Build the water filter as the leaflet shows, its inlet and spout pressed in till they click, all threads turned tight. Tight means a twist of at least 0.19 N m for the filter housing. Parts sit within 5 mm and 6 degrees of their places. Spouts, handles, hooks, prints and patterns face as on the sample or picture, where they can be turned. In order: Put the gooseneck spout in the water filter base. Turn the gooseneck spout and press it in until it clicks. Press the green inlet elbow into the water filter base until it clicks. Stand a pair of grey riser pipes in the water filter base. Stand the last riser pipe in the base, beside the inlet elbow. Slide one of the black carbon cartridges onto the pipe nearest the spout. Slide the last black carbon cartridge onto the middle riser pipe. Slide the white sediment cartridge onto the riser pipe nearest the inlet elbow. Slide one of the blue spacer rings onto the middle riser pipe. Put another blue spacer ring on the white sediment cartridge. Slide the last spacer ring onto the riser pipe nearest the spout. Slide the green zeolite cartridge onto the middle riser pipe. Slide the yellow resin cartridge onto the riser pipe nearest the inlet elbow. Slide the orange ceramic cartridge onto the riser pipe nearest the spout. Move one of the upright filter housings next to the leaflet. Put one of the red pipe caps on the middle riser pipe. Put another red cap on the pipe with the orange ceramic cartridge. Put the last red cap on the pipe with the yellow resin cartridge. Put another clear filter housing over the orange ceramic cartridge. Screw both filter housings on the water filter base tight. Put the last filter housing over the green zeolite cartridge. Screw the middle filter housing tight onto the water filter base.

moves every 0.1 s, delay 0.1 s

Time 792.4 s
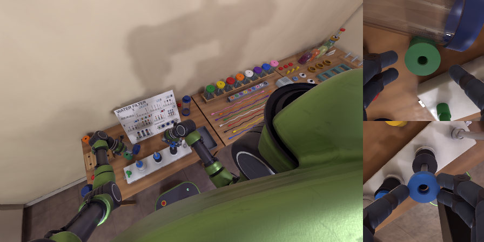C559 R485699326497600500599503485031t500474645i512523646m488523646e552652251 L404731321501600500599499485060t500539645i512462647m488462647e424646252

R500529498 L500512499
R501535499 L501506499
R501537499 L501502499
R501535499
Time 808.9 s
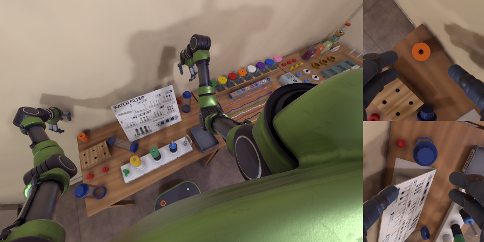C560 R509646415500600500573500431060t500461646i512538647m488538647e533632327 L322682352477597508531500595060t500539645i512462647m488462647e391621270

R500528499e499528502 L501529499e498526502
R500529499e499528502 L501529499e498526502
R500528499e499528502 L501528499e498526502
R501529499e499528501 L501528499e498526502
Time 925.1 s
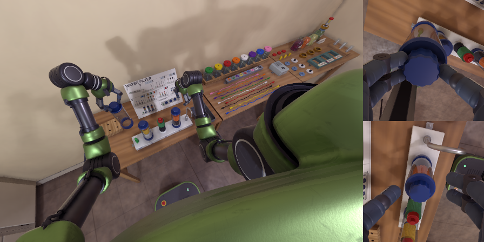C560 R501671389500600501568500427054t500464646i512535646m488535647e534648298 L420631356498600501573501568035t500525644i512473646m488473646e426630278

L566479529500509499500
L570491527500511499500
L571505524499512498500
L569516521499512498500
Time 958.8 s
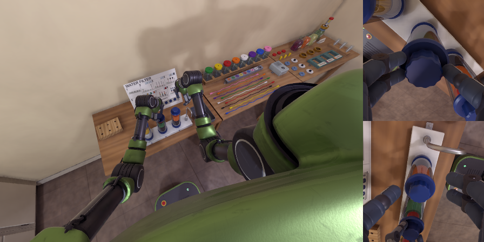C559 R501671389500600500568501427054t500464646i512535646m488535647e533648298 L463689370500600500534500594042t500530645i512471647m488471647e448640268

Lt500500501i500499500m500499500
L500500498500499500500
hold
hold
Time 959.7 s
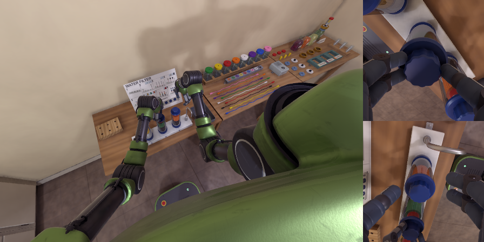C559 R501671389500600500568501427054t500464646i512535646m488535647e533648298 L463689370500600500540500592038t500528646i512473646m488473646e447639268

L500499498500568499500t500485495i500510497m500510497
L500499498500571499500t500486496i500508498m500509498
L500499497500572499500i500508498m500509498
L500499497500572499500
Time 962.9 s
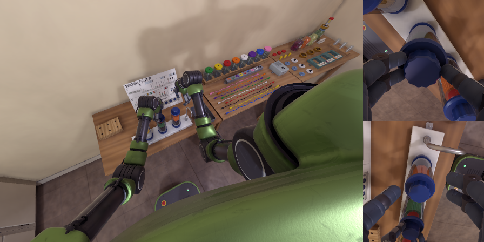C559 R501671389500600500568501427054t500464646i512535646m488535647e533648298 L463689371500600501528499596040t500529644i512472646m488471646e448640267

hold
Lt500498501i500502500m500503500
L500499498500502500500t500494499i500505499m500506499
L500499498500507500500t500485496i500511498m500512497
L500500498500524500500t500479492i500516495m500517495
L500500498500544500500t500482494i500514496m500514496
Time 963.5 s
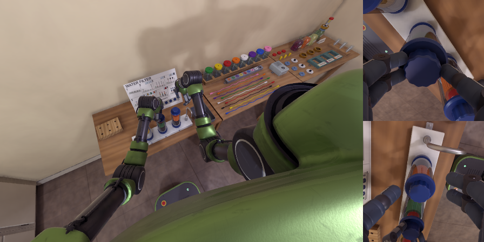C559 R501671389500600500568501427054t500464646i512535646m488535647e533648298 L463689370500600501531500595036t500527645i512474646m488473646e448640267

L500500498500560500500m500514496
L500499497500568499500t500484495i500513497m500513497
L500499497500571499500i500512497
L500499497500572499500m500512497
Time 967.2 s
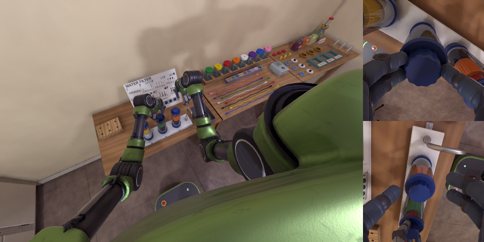C559 R501671389500600501568501427054t500464646i512535646m488535647e533648298 L463690370500600500571500570038t500528645i512473646m488473646e445638271

L500500498500570500500t500478492i500516495m500516495
L500499497500573499500t500479493i500515496
L500499497500574499500t500479493i500516496m500516495
L499498497500572499500
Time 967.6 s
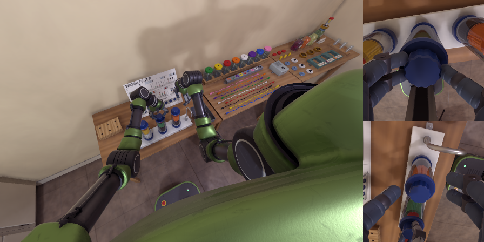C560 R501671389500600501568501427054t500464646i512535646m488535647e533648298 L463690370499600500600501501035t500527644i512474646m488474646e444628283

L499498497499570499500
L499498497499555499500
L499498497499535499500
hold
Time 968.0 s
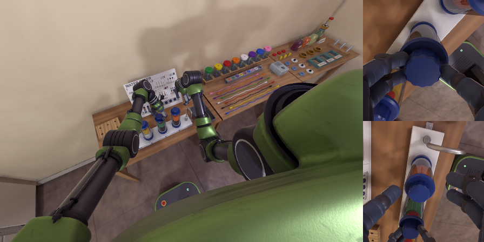C559 R501671389500600501568501427054t500464646i512535646m488535647e533648298 L463690370500600500582500443035t500527644i512474646m488475646e445613296

hold
hold
hold
L500497498t500481494i500515496m500513497
L500495498t500491498i500507499m500506499
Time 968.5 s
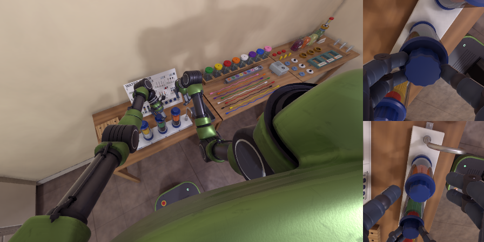C559 R501671389500600501568501427054t500464646i512535646m488535647e533648298 L463690370500600499580499440035t500527644i512474646m488476646e445612297

L500486498t500501500i500499500m500499500
L500477497500502500500t500502500i500499500m500498500
L501472496501496500500t500503500i500498500m500497500
L501474493501489501500t500503500i500497500m500497500
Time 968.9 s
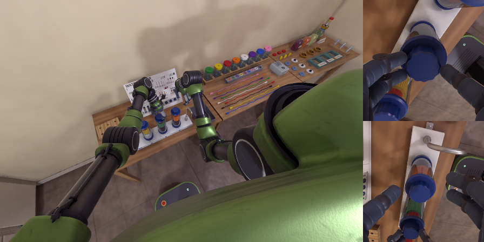C560 R501671389500600500568500427054t500464646i512535646m488535647e533648297 L464685370500600500580500440039t500529644i512472647m488473646e446615294

L501481486501482501500t500506500i500493500m500493500
L500485480500478501500t500505501m500493500
L499488471500476500500t500504501
L499489464500475500500
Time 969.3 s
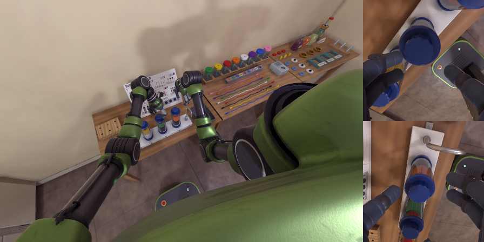C560 R501671389500600500568501427054t500464646i512535646m488535647e533648298 L464680365499600500591501458051t500535645i512466647m488467646e445626286

L499490458500475500500t500501500
L500491455500475499500t500501500i500499500
L500493454500476499500
L500494456500478499500
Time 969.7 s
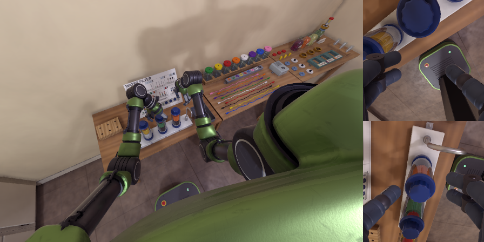C559 R501671389500600500568501427054t500464646i512535646m488535647e533648298 L463677352499600501599501484053t500536645i512465647m488466646e444638270

L499495462499481499500
L499496470499485499500
L499497481
hold
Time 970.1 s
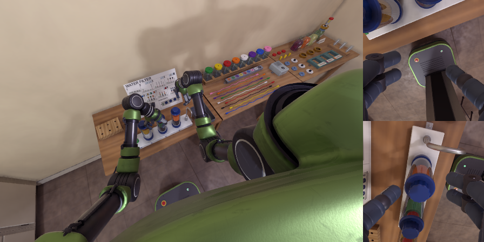C559 R501671389500600500568501427054t500464646i512535646m488535647e533648298 L463676343500600500600500502053t500536645i512465647m488466646e443645259

hold
hold
hold
hold
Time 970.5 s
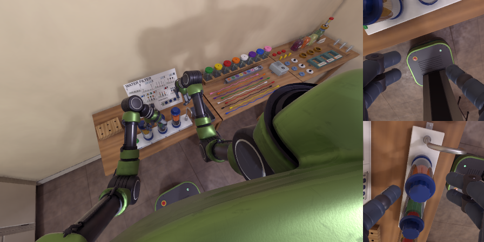C559 R501671389500600500568501427054t500464646i512535646m488535647e533648298 L463676342500600500600500503053t500536645i512465647m488466646e443645258

hold
hold
hold
hold
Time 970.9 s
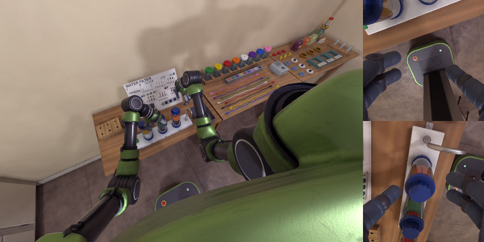C559 R501671389500600501568501427054t500464646i512535646m488535647e533648298 L463676342500600500600500503053t500536645i512465647m488466646e443645259

hold
hold
hold
hold
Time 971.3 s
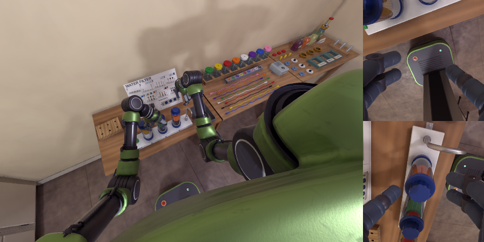C559 R501671389500600500568501427054t500464646i512535646m488535647e533648298 L463676342500600500600500503053t500536645i512465647m488466646e443645259

done
